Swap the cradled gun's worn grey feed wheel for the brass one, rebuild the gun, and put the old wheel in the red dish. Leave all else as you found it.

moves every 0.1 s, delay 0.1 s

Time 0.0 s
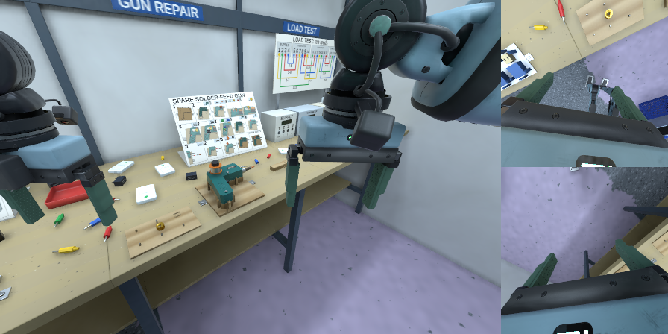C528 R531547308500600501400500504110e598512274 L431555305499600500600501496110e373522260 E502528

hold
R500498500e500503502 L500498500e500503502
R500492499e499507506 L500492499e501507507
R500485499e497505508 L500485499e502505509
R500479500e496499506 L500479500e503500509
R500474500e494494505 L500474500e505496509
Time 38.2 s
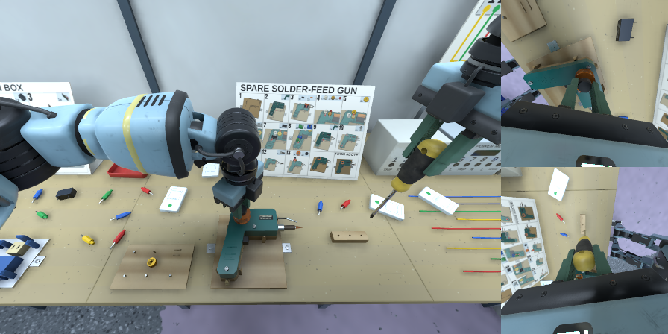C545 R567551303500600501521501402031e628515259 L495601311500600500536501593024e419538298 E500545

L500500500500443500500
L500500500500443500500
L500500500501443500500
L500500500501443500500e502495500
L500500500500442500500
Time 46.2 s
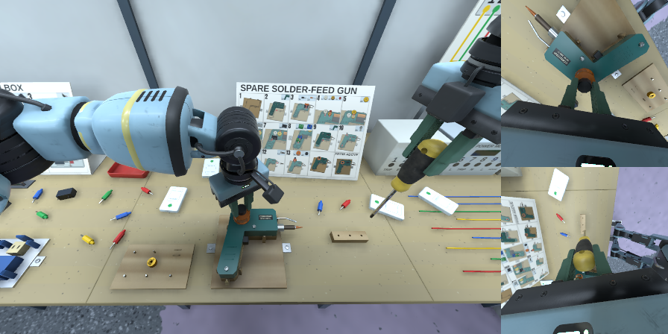C545 R567551303500600501521501402031e628515259 L495600311499600500424499435025e420535298 E500545

L500500500500482500500
L500500500500493500500
hold
hold
L500499500
L500497500
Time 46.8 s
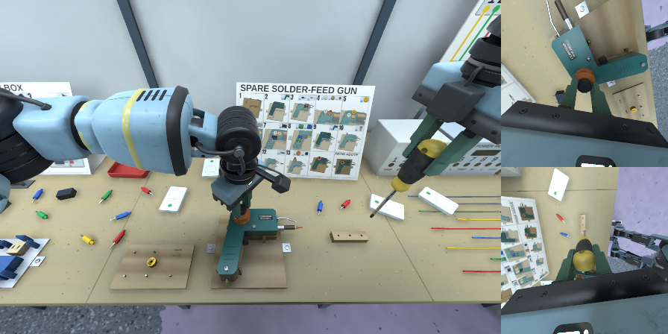C545 R567551303500600501521501402031e628515259 L495600311499600500435499424025e420534298 E500545

L500493499
L500491499
L500490499
L502490496500502500500
L509492487500509500500
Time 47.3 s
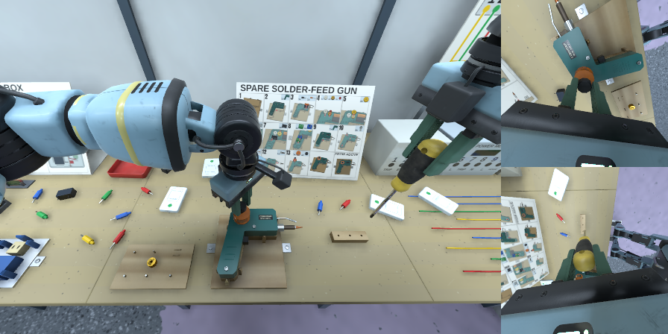C545 R567551303500600501521501402031e628515259 L495596311499600500435499424025e420532297 E500545

L518494475500517500500
L526497464500524500500
L530502457500529500500
L529511457499532500500
L526520462499531500500e531510503
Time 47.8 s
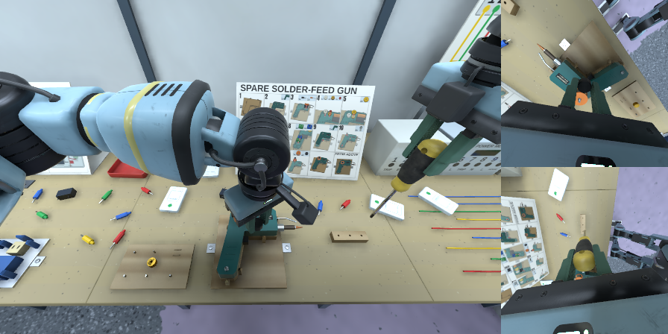C545 R567551303500600501521501402031e628515259 L507595293499600500410499457025e433532299 E500545

L521532471500528500500e528515502
L515540478500525500500e521521502
L509540487500517500500e514523501
L504536494500508500500e509521500
L501529498e503516500
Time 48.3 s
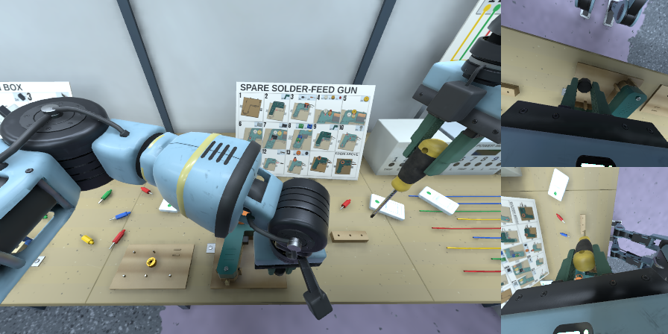C545 R567551303500600501521501402031e628515259 L516613280499600500400499500025e444543299 E500545

L499523500e501513500
L500513500
L500506500500500500513
hold
hold
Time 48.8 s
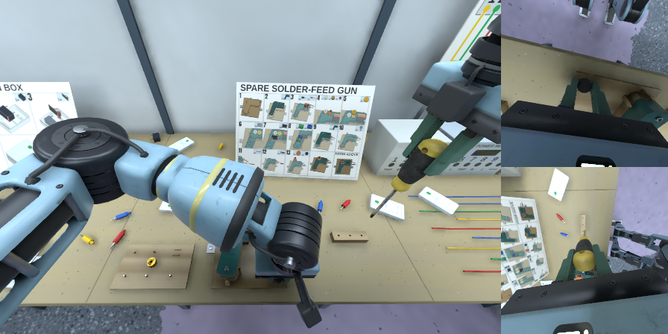C545 R567551303500600501521501402031e628515259 L516622280499600500400499501037e444547300 E500545

hold
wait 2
L500498500
L500494500
L500487500
L500481500500500500519
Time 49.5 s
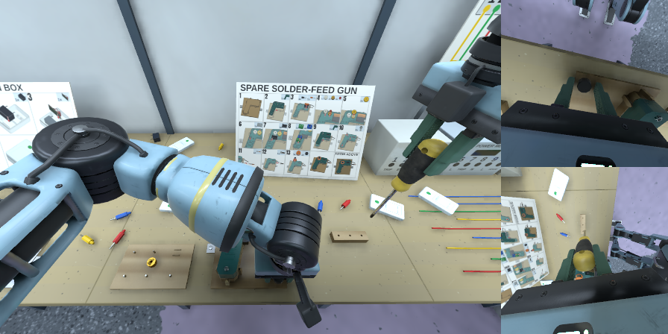C545 R567551303500600501521501402031e628515259 L516620280499600500400499501038e444545299 E500545

L500477501
L499474502
L495468507
L491465513
L485468522
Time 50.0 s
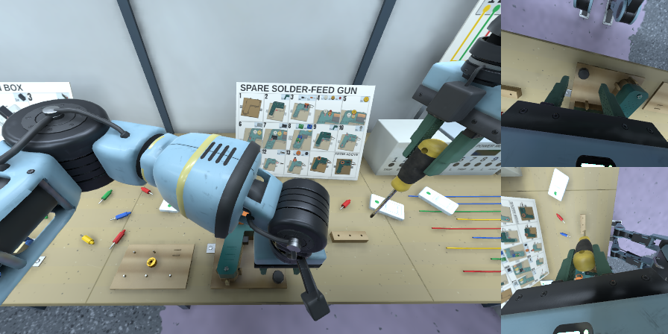C545 R567551303500600501521501402031e628515259 L514605282499600500400499501057e440536299 E500545

L480475530
L475485537
L471493541e470497497
L472498540e471497496
L475500535
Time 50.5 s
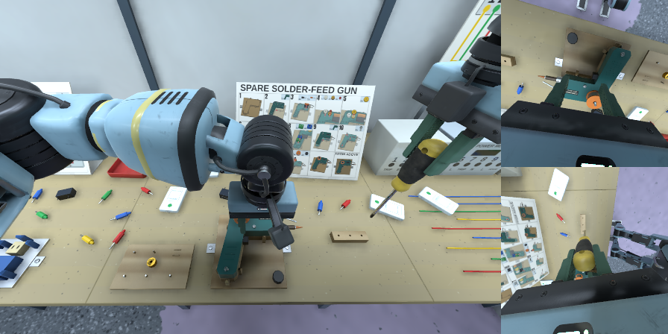C545 R567551302500600501521501402031e628514259 L502595301499600500400499500057e424532298 E500545

L482500525500500500500
L490501514
L497500506
L499500502
hold
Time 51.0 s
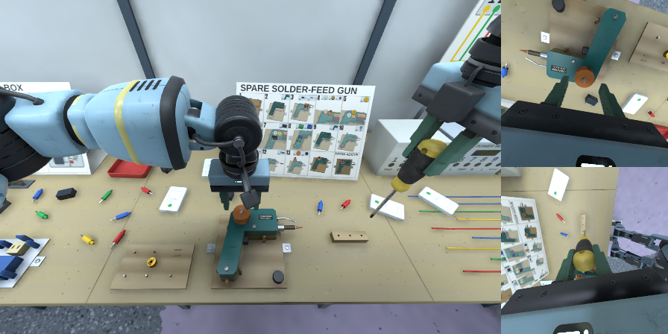C545 R567551303500600501521501402031e628515259 L495596311499600499400499501057e420534297 E500545

hold
hold
L501502500
L501505500
L500510500
L499513500
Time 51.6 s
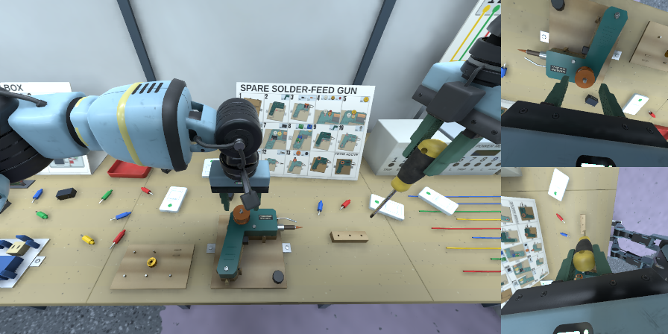C545 R567551303500600501521501402031e628515259 L495598311499600500400499501057e420535298 E500545

L499514500
L500515501
L500515500
L500513500
L500510500
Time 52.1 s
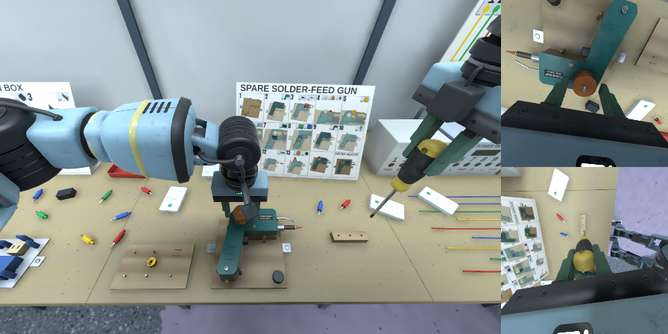C545 R567551303500600501521501402031e628515259 L495606311499600500400499501057e420539298 E500545

L500507500
hold
hold
L500500500500500500496
hold
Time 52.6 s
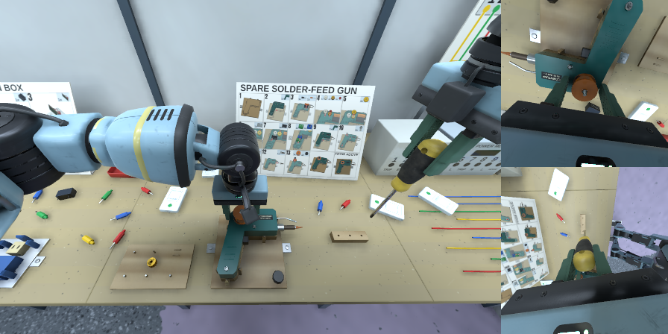C545 R567551303500600501521501402031e628515259 L495608311499600500400499501054e420540298 E500545

L500500500500500500496
L500500500500500500496
L500500500500500500496
L500500500500500500496
L500500500500500500496
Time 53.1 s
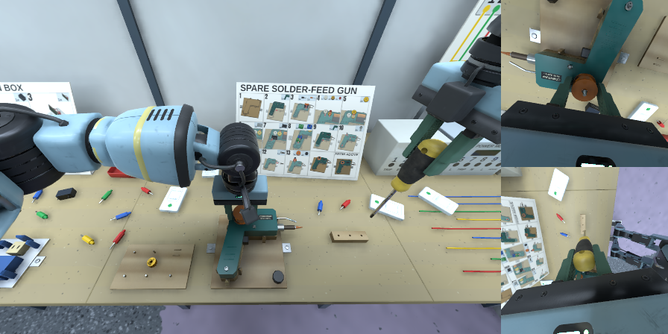C545 R567551303500600501521501402031e628515259 L495608311499600499400499501045e420540298 E500545

L500500500500500500496
L500500500500500500496
hold
L500500500500500500496
L500500500500500500505
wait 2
L500497500
L500492500
L500486500
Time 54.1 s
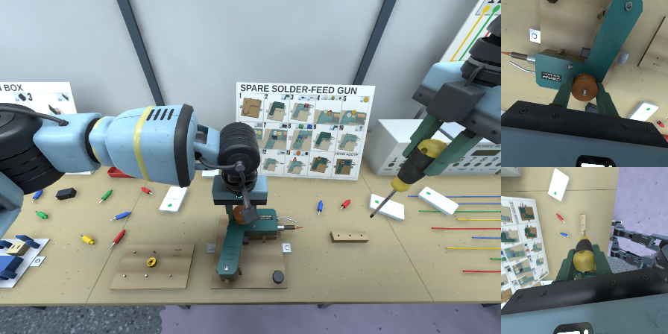C545 R567551303500600501521501402031e628515259 L495607311499600499400499501042e420539298 E500545

L500481500
L500479500
L501480499
L501483498
L503486497
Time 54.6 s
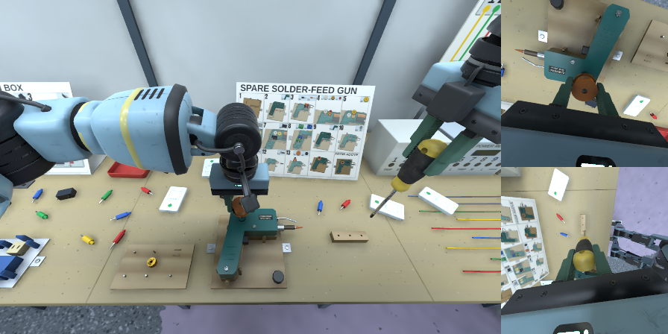C545 R567551303500600501521501402031e628515259 L495597311499600500400499500042e420534298 E500545

L510489490
L519494481
L527501472
L530509468e528499503
L526522472
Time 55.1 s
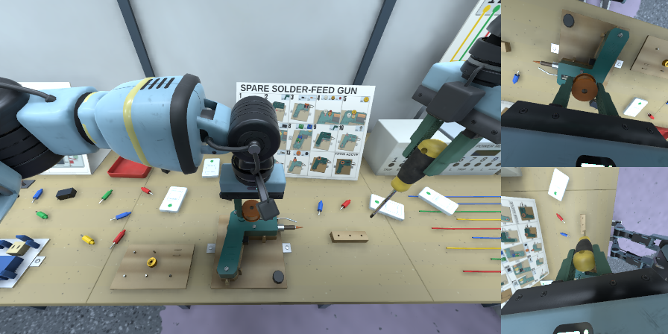C545 R567551303500600501521501402031e628514259 L504594301499600500400499500042e430533299 E500545

L520532479
L511536486
L505533494
L502532498
L501530499
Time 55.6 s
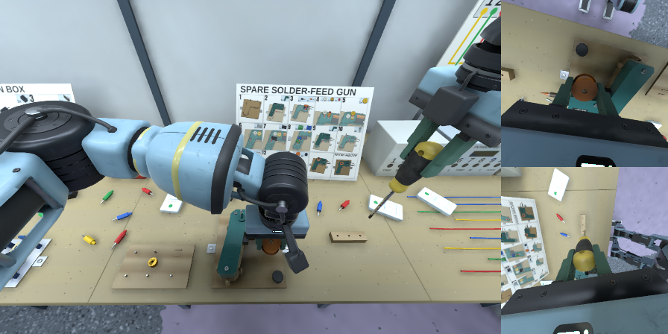C545 R567553303500600501521501402031e628515259 L512613293499600499400499501042e437544300 E500545

L500524500
L499518501
L499512500
L500506500501500500515
hold
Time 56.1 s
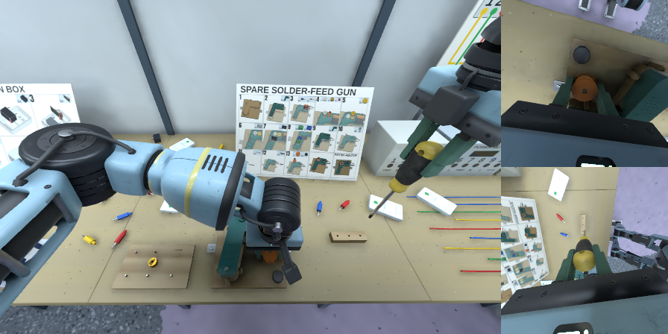C545 R567553303500600501521501402031e628515259 L512623293499600500400499501042e438549300 E500545

hold
hold
hold
hold
L500496500
L500490500
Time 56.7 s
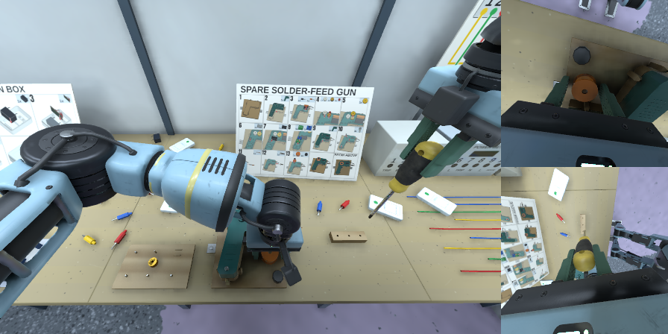C545 R567553303500600501521501402031e628515259 L512623293499600500400499501057e438549300 E500545

L500481500
L500473500
L499467500499502500500
R499500500 L496464500499505500500
R494500500500499500500 L490462500500512500500
